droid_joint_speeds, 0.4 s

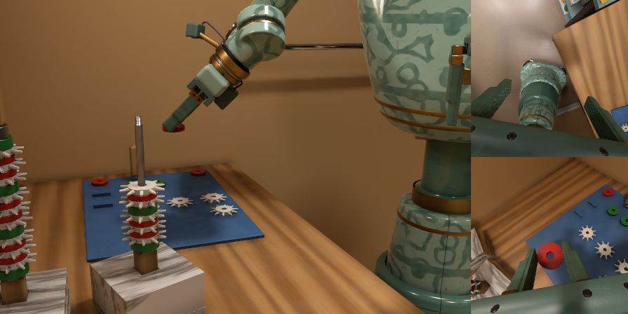R joints -26 38 3 133 118 136 42, 237 -480 225, 11 -70 -71, -99 -16 0, 38. L joints 94 12 -109 106 111 -86 119, 349 4 282, 0 0 -100, -1 -100 0, 110. Torso joints 498. Base. Camera 977 -145 393, -92 -28 -28, -29 96 1

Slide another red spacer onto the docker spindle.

[0.63, 0.22, -0.18, 0.00, 0.36, -0.01, -0.53, 1.00, 0.00, 0.00, 0.00, 0.00, 0.00, 0.00, 0.00, 0.00, -0.001, 0.000, 0.000, 0.000]
